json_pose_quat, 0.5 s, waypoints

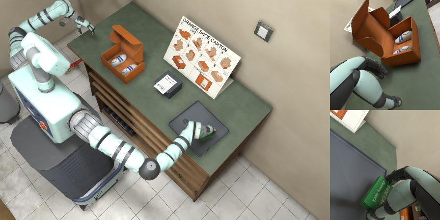R 497 -560 88, 0 0 -100, 93 -36 0, 64, tips 13 1 106, 18 77 106, 3 78 105. L 467 352 162, 0 0 -100, -65 76 0, 52, tips 13 -7 104, 18 -72 105, 3 -72 105. Base. Camera -123 -795 1503, 36 30 -88, 70 -72 4
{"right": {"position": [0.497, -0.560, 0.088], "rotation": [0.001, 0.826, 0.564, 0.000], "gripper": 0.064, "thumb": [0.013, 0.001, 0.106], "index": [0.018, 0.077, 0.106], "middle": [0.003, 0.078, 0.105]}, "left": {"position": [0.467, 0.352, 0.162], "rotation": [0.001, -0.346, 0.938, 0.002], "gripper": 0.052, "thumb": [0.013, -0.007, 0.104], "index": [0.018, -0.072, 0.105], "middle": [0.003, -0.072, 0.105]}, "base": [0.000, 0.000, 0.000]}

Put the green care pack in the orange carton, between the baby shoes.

{"right": {"position": [0.473, -0.366, 0.118], "rotation": [-0.003, 0.794, 0.608, -0.002], "gripper": 0.049, "thumb": [0.014, 0.023, 0.106], "index": [0.018, 0.060, 0.106], "middle": [0.003, 0.070, 0.105]}, "left": {"rotation": [0.001, -0.346, 0.938, 0.001]}}
